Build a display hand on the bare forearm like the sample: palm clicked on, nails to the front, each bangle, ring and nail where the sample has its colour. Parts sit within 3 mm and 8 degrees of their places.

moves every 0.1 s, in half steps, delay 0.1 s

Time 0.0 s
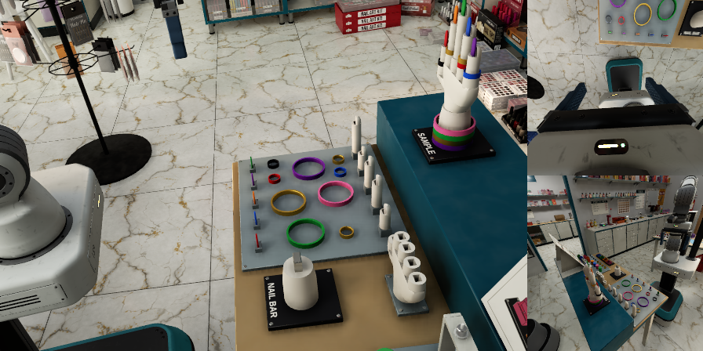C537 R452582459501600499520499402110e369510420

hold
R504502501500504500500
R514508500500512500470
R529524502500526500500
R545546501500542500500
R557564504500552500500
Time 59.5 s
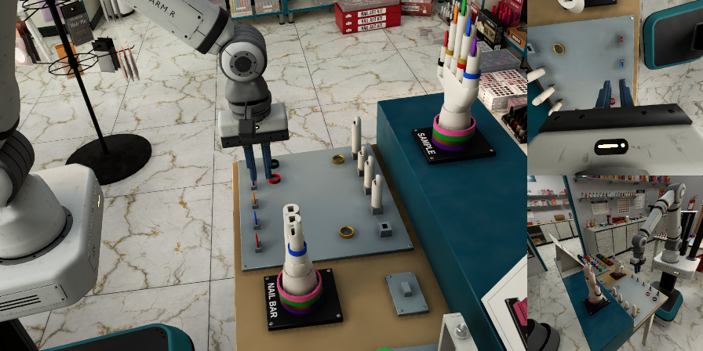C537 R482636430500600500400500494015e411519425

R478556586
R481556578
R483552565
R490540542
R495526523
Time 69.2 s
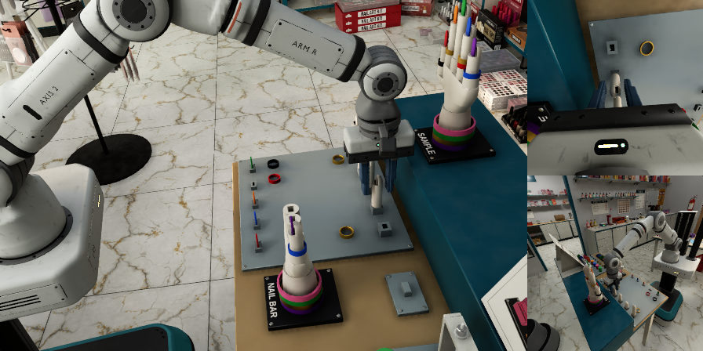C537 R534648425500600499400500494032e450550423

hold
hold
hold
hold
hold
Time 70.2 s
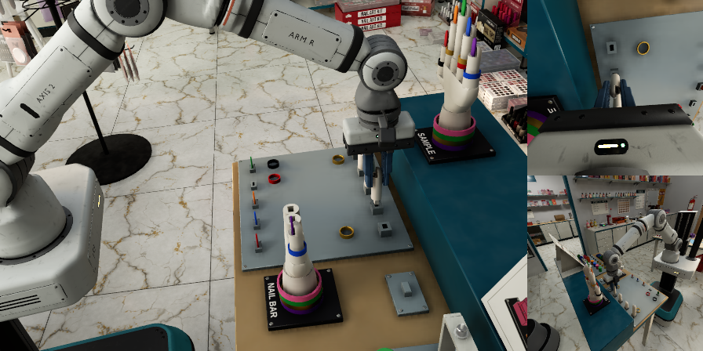C537 R533639423501600499400501495018e446544422

R457428442
R450432435
R447436431
R447440427500498502500
R445444427
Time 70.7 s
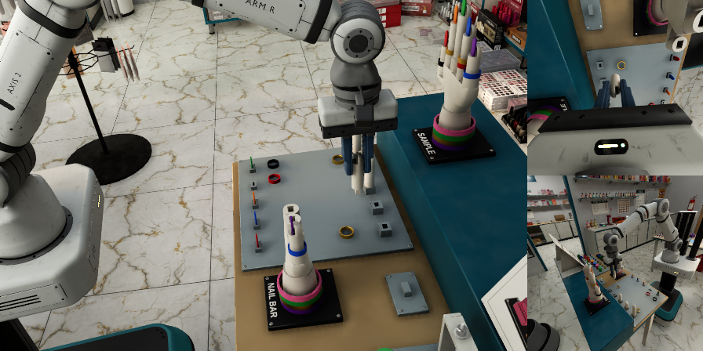C537 R520621406501600500400501495018e432531414

R444446425
R442450424
R440456422
R442462422
R445478427
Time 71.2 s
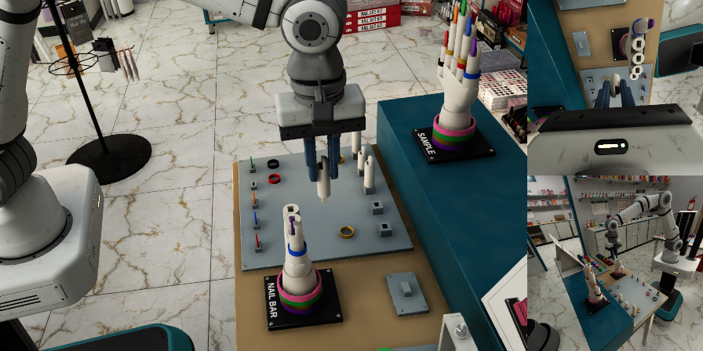C537 R505608386500600500400500494018e417522408

R452494436
R468510460
R485518482
R497514494
hold
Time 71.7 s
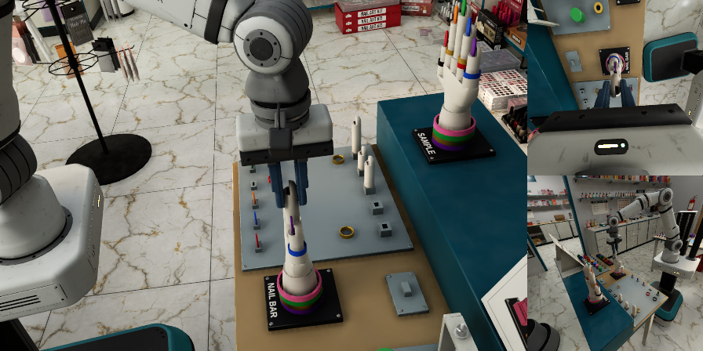C537 R496608374500600500400500494018e413521405

R498500500500500498500
hold
R500498500
hold
hold
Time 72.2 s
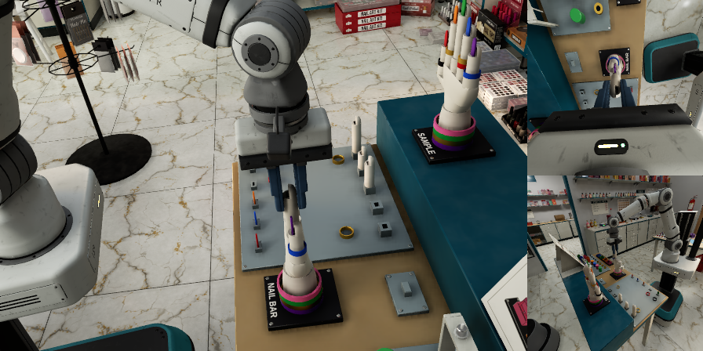C537 R495608374500600500400500494018e413521405

hold
R502502500
R502506500
R502510500
R500514500
R500516500
R500516500
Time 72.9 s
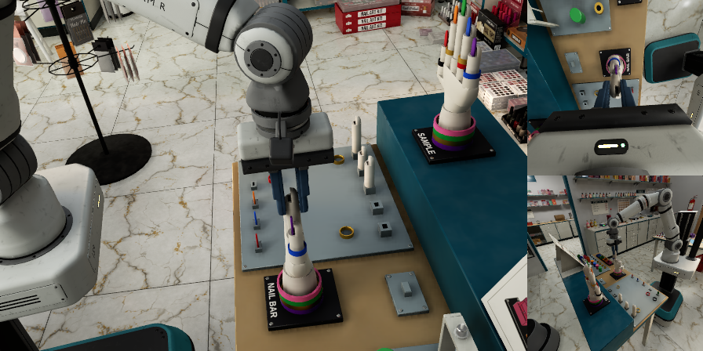C537 R496611374500600500400500494018e414521405

R500514500
R500510500
R500506500
hold
hold
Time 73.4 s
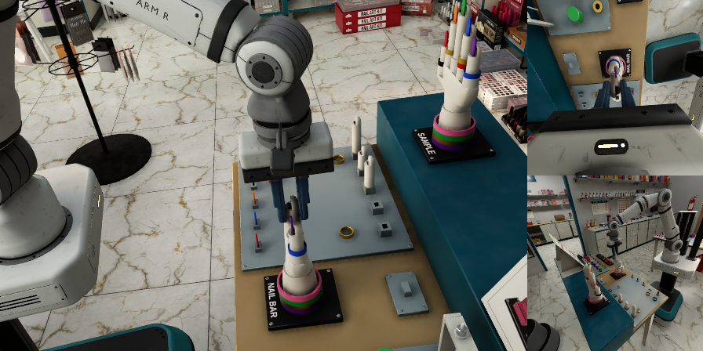C537 R496614374500600499400500494018e415521404

R500502500500500500511
hold
hold
hold
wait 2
R500482500
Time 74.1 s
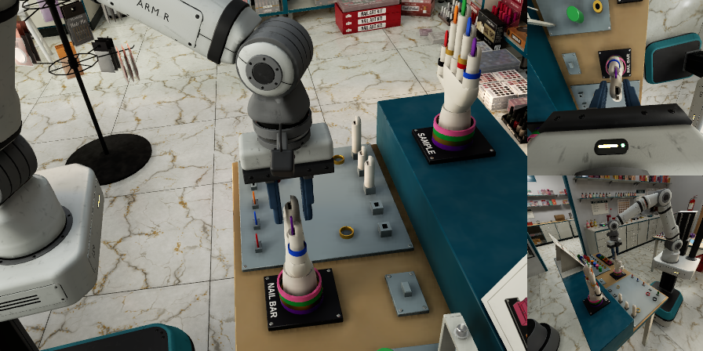C537 R496614374500600499400500494029e415522404

R501466504500500500507
R497454521
R494454541
R492474570
R489506591
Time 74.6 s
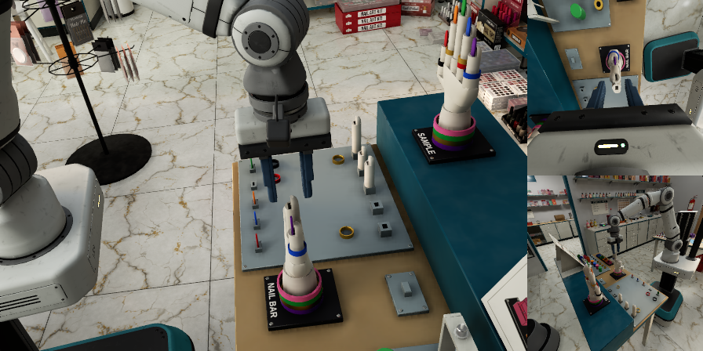C537 R495604380501600499400501494036e410519409

R489530601
R488542599
R488550595
R489554593
R489558593
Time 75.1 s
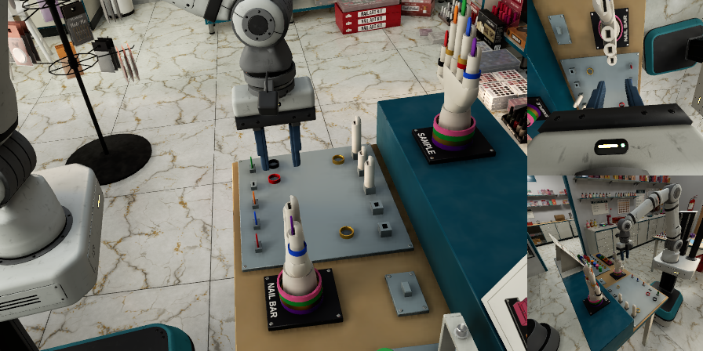C537 R492614407501600499400500494036e409517417

R489560591
R489562587
R488564585
R488566585500500502500
R490568584
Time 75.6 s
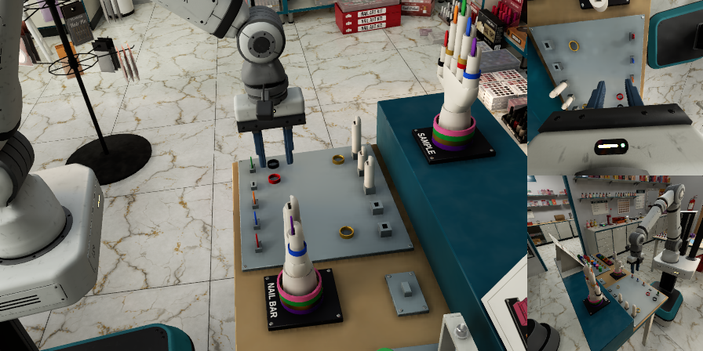C537 R490631431500600499400500494036e415520426

R490570582
R491570578
R492568570
R493564560
R494548541
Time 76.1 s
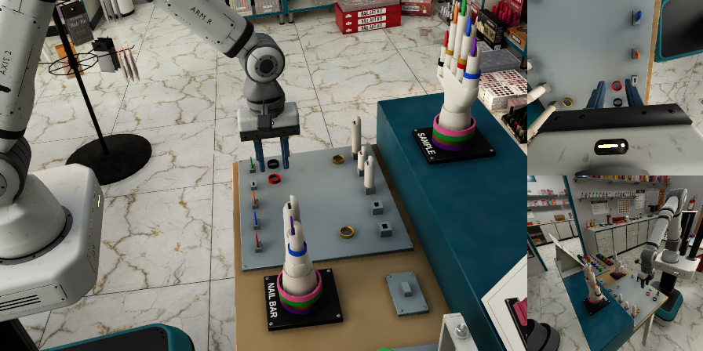C537 R487650451500600499400500494036e425527436

R497530523
R499514508
hold
hold
hold
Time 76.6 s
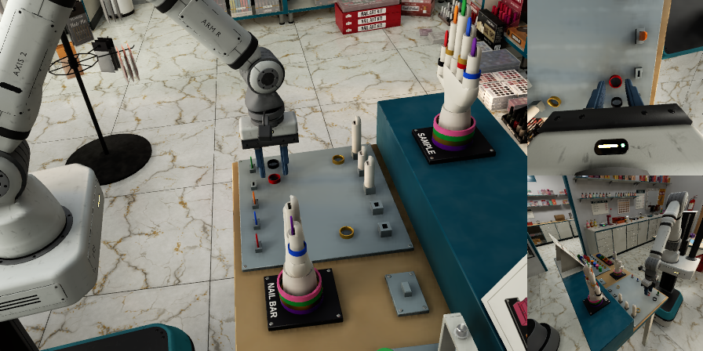C537 R487656456500600499400500494036e427529438

hold
R498508500
R498516500
R500518500
R500514500
hold
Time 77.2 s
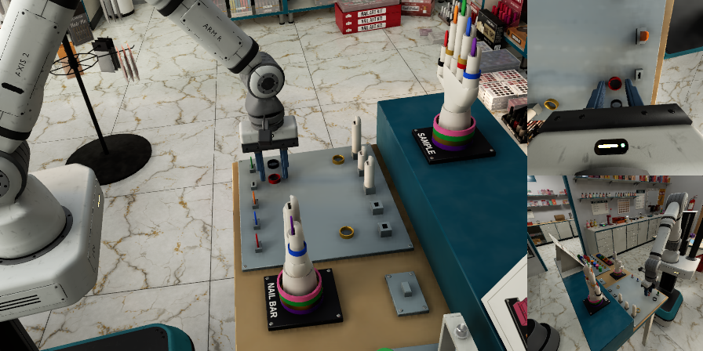C537 R487659456500600499400500494036e429531439

hold
R500498500500500498500
hold
hold
hold
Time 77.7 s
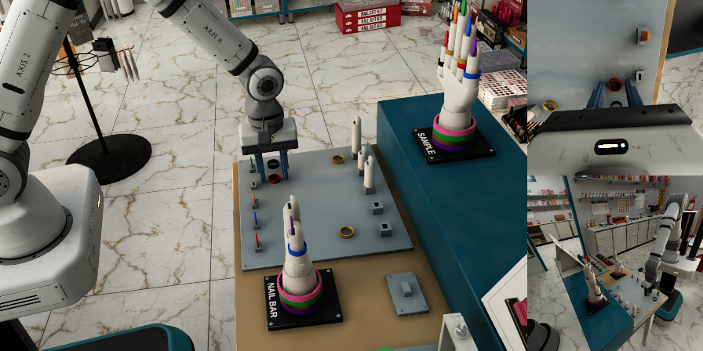C537 R487660456500600499400500494036e429531439

R500500500500500500485
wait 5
R500500500500500500495
hold
hold
R501486494
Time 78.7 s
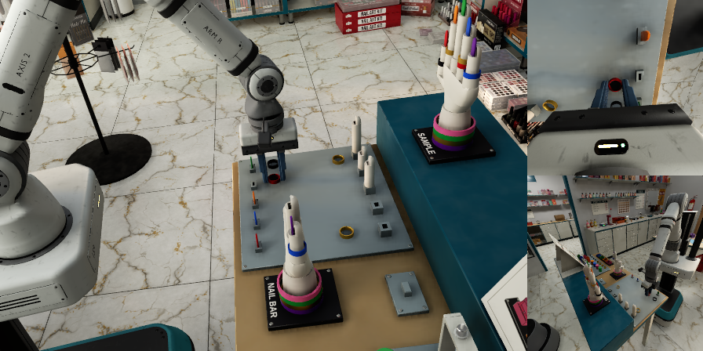C537 R487660456500600499400500494025e429531439

R502468486
R503448467
R505434449
R508428432
R509428426
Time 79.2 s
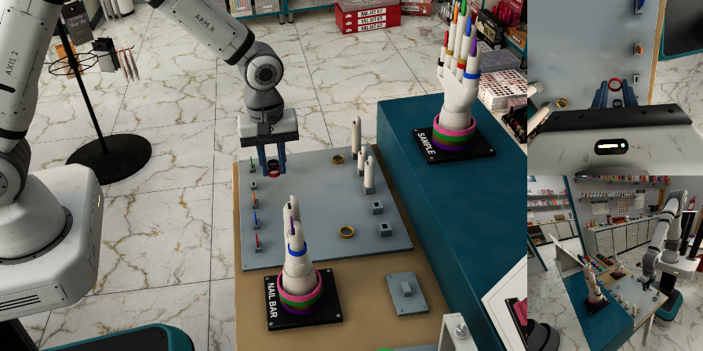C537 R488647447501600500400501494025e421524432

R509430424
R509432422
R508434418
R510436418
R510438418
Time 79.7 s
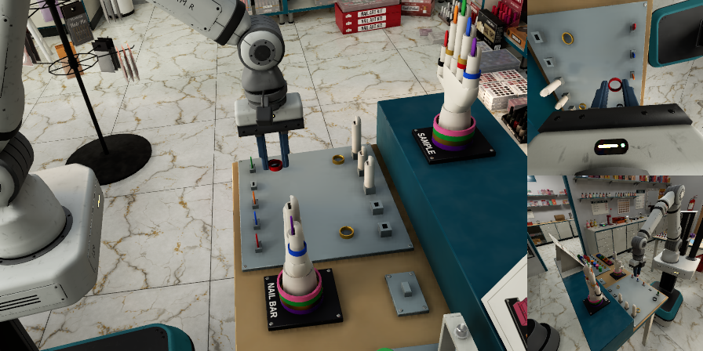C537 R490629426501600500400501494025e412519422

R512440415500500500500
R509442414
R509442414
R511444413
R511448411
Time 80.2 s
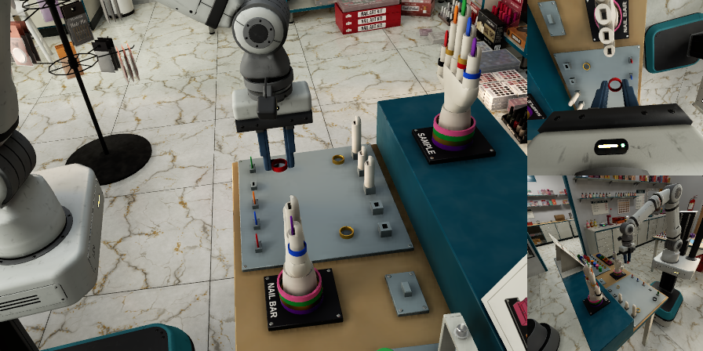C537 R492613403500600500400500494025e408517414

R511452409
R511454409
R509468414
R509484426
R505502451
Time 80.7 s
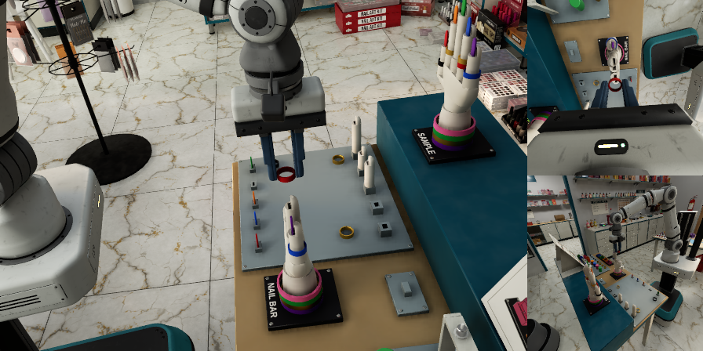C537 R495602379500600500400500494025e411519407

R503512477
R501510494
hold
hold
hold
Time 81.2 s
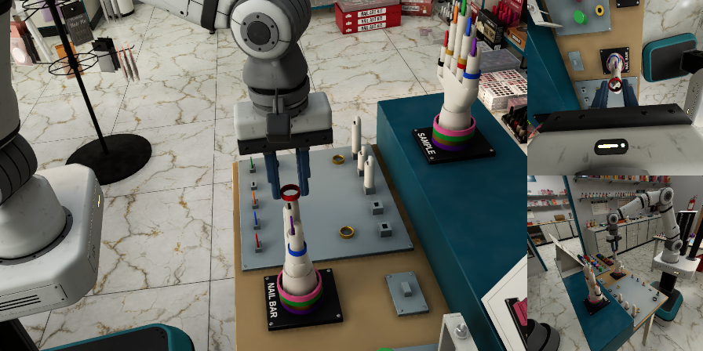C537 R496603374500600499400500494025e412520405

R500500500
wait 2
R500508500502500500500
R500514500
R500520500
R498524500
R500534500
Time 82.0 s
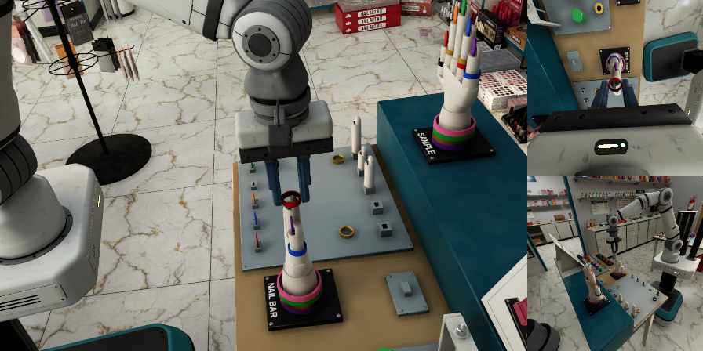C537 R496607374500600500400500494025e413521405

R500544500
R500550500
R500550500
R500540498
R500526500
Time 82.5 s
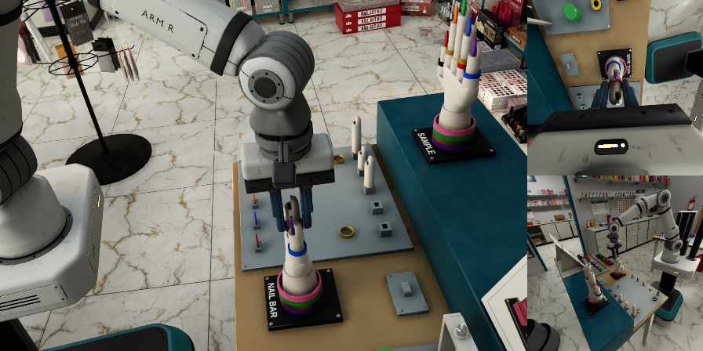C537 R496620374500600500400500494025e417523403

R498512500
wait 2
R500502500
R500502500500500500510
R500502500500500500508
hold
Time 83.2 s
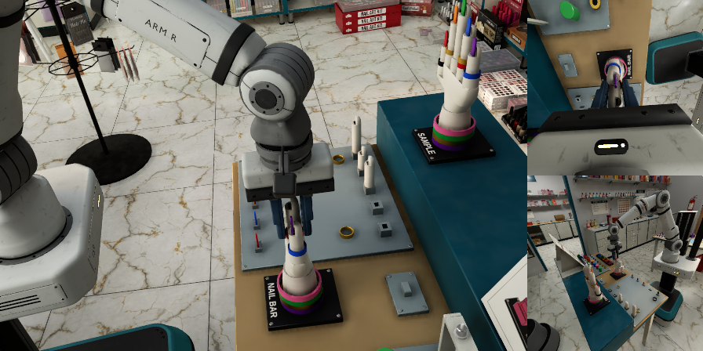C537 R496621374500600500400500494025e417523403

hold
hold
hold
R500484500
R500464500
R502434502
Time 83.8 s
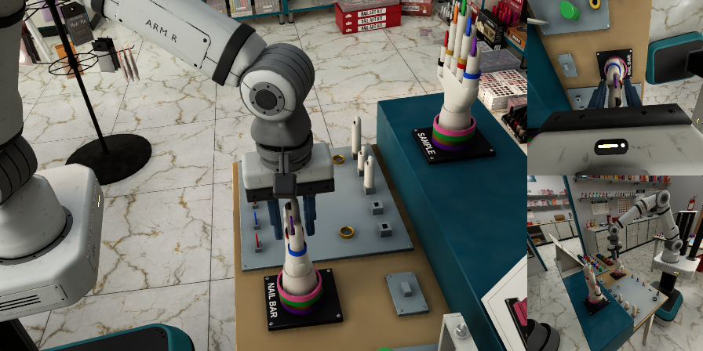C537 R496619374500600500400500494033e416522404

R505416507500500500503
R511422521
R519448536
R532490552
R540530563
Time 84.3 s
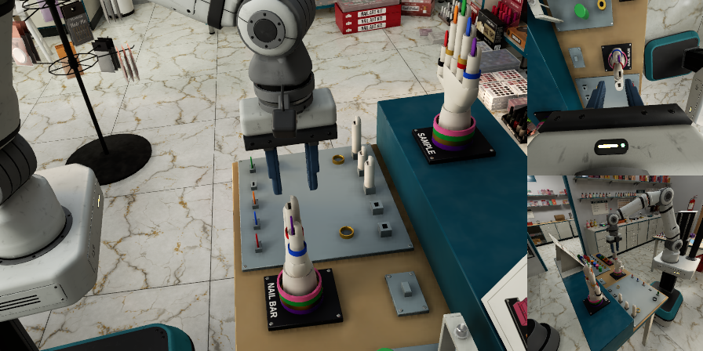C537 R499602380500600500400501494036e414521407

R540558565
R537574561
R533582558500500500500
R532586554
R530588550
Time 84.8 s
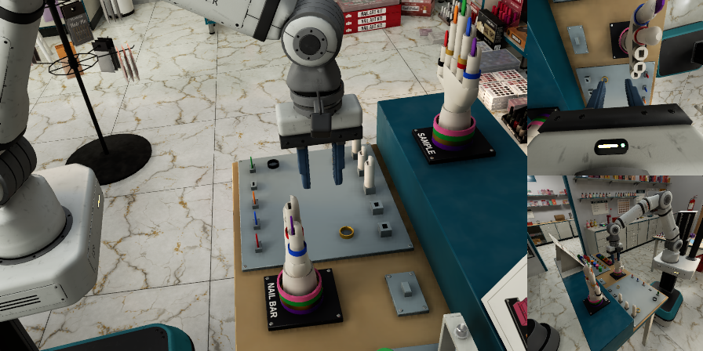C537 R509620396500600500400500494036e426527412

R527590547
R525592545
R524592541
R519588534
R514578526
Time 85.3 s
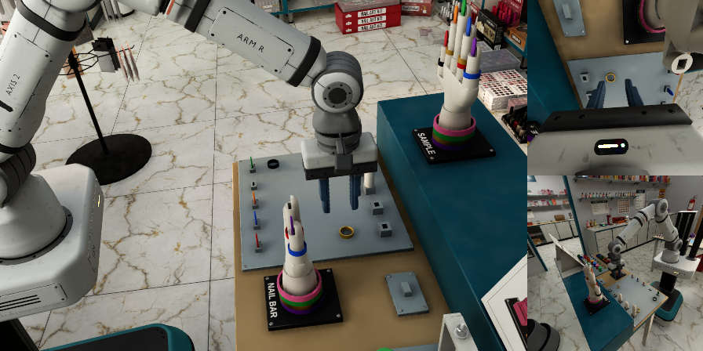C537 R517645408500600500400500494036e440538415

R508558515
R503534506
R500514502
hold
R500500500498500500500
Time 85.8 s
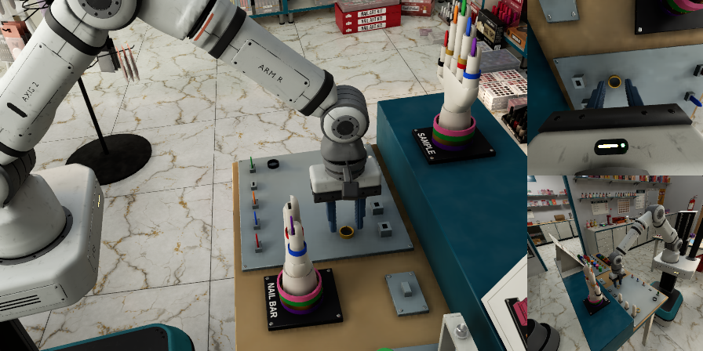C537 R518656411500600500400500494036e444542416

hold
hold
hold
R500508500
R502516500
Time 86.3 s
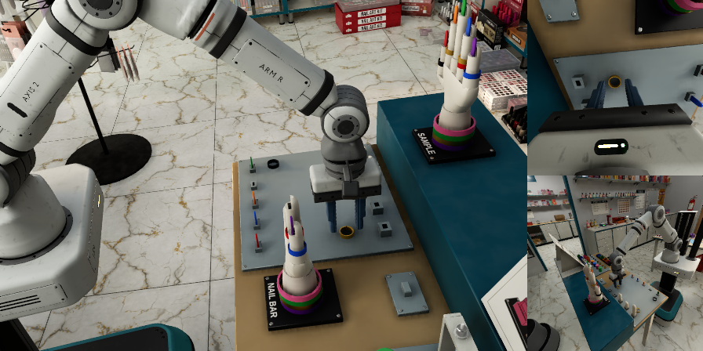C537 R518657411500600499400500494036e444543416

R502516500
R500510500
R500506500
R500502500
hold
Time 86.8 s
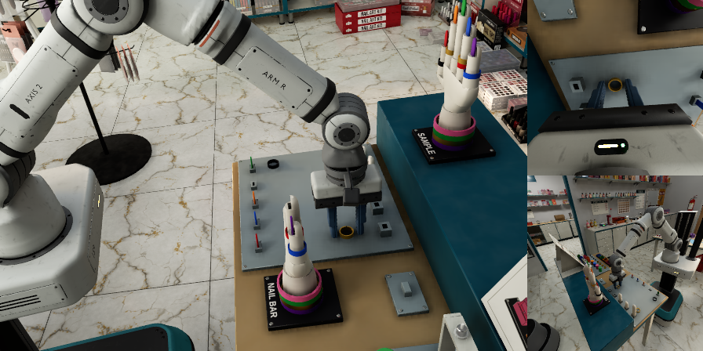C537 R519660411500600499400500494036e446544416

hold
hold
hold
R500500500500500500485
hold
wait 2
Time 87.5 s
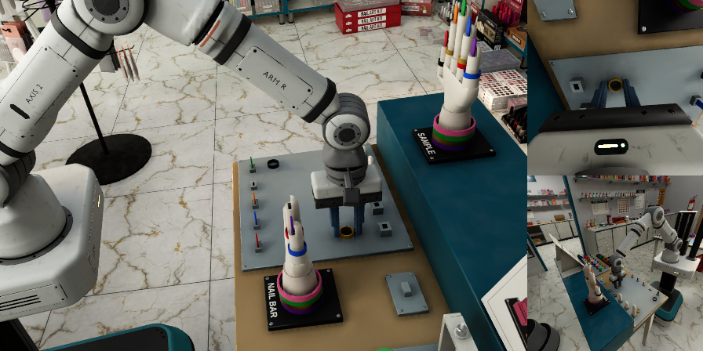C537 R519659411500600499400500494025e446544416

hold
hold
R498500500500500500496
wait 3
R499484496
R497464492
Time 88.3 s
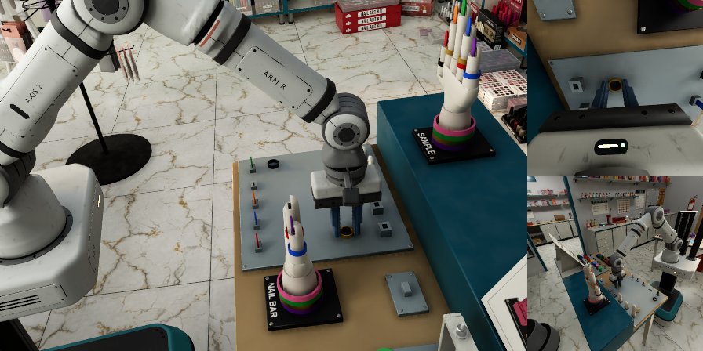C537 R518659411500600499400500494024e445543416

R489438481
R481418470
R476406463
R473406457
R473408453500500500500
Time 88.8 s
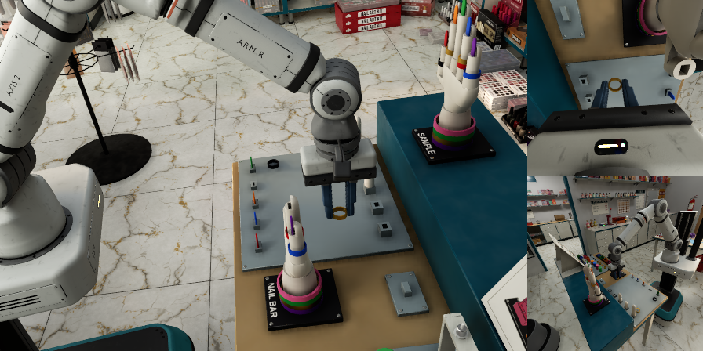C537 R513637403500600499400500494024e434533413

R471410452
R470410450
R470412450
R468414446
R466416444
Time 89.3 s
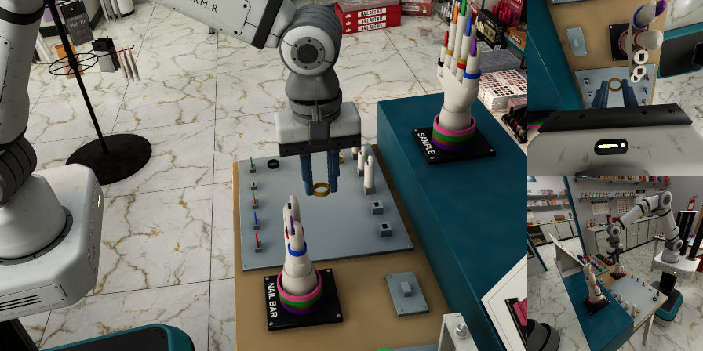C537 R505613389501600499400501494024e420523409

R465424440
R465436440
R470464450500500500500
R476492461
R487514478
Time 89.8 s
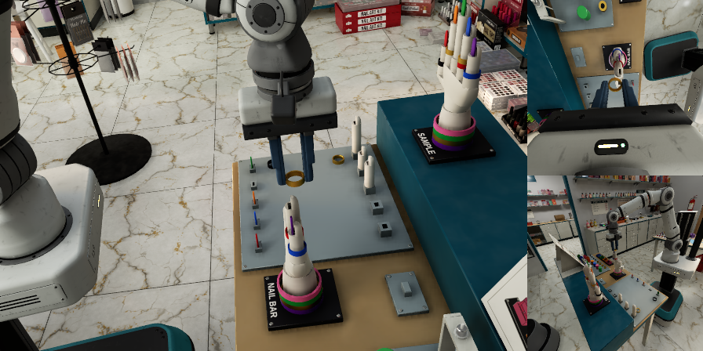C537 R496600376501600500400501494024e412520406

R494522489
R498516498
hold
hold
R500500500
hold
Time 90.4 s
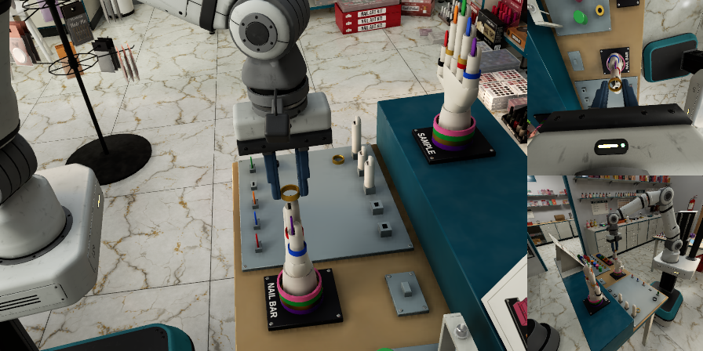C537 R496603374501600499400500494024e412520405

hold
R500508500
R500514500
R500520500
R500524500
R500532500
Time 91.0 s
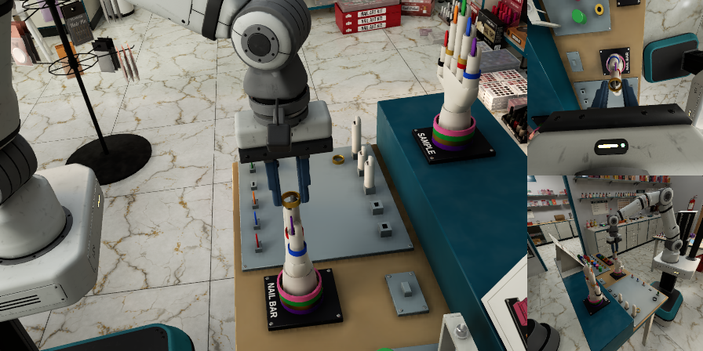C537 R496608374500600499400500494024e413520405

R500538500
R500542500
R500544500
R500534500
R500522500
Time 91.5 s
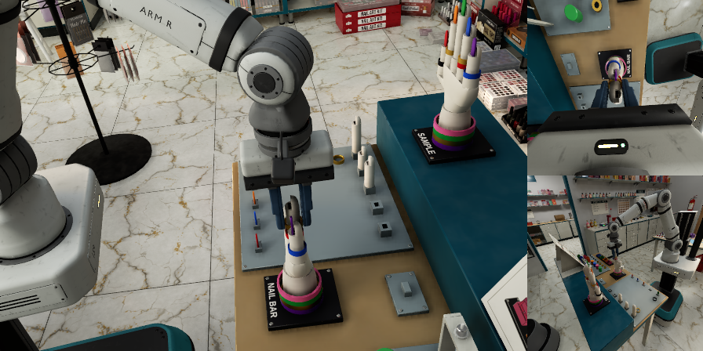C537 R496618374500600499400500494024e416522404

hold
hold
R500502500500500502510
R500502500500500502509
hold
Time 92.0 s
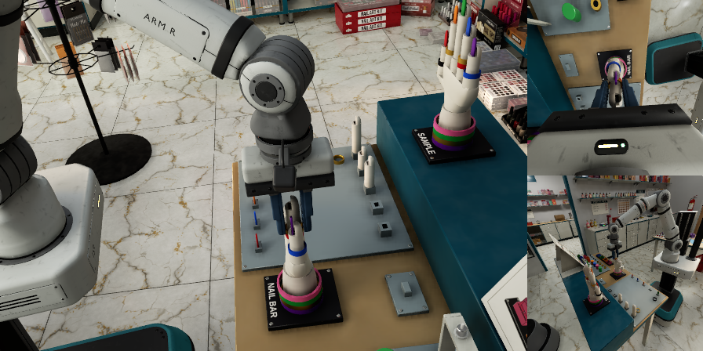C537 R496619374500600500400500494028e417523404

hold
hold
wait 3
R500484500
R500466500
R497440507
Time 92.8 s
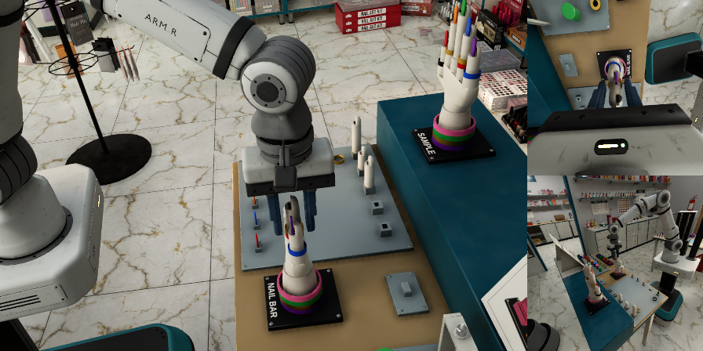C537 R496617374500600500400500494033e416522404

R492426517500498498482
R485438537
R478466554500500500500
R474506569
R469538577
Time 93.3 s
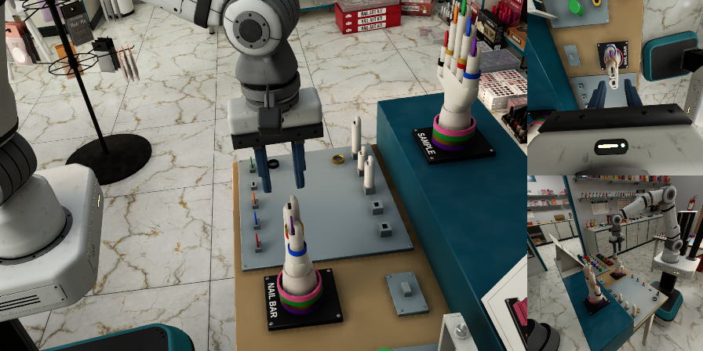C537 R492604383501600499400501494033e407517410

R469558577
R470566573
R474572569
R475576564
R475578562
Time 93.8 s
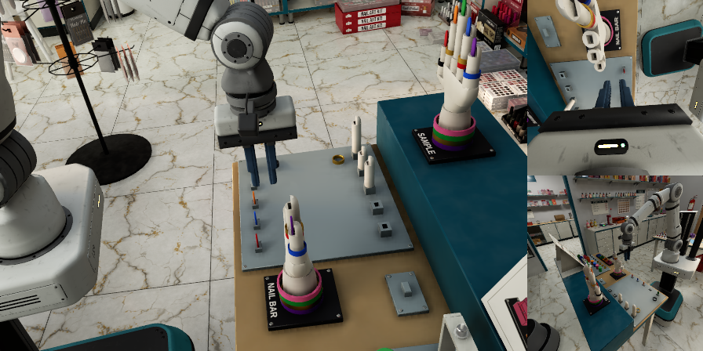C537 R485621403500600499400500494015e406516416

R475580560
R476582556
R479582552
R484578543
R487568532
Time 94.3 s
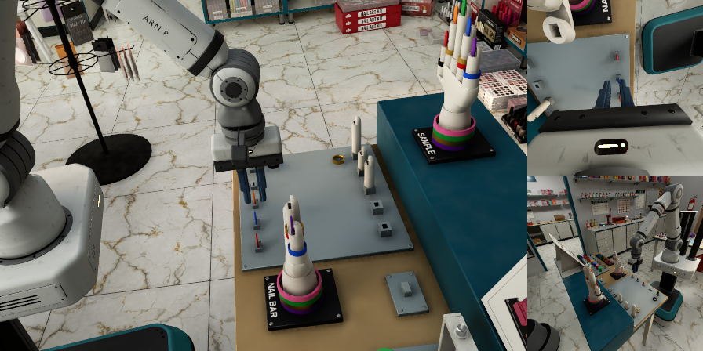C537 R479643419500600499400500493015e414520420

R492550515
R497532505
hold
R500504500
hold
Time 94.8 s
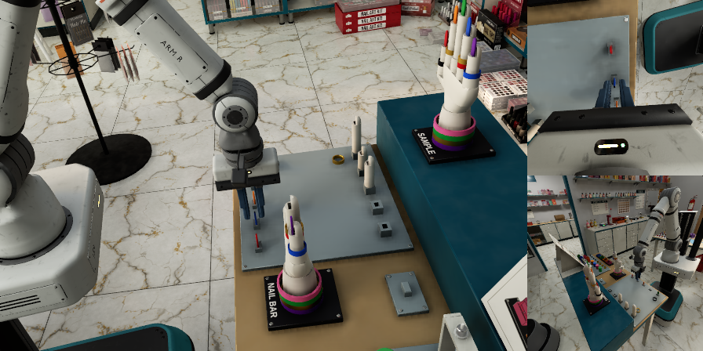C537 R477653422500600500400500493015e419522421

hold
hold
R502500500500500500485
R502502502
hold
R500500500
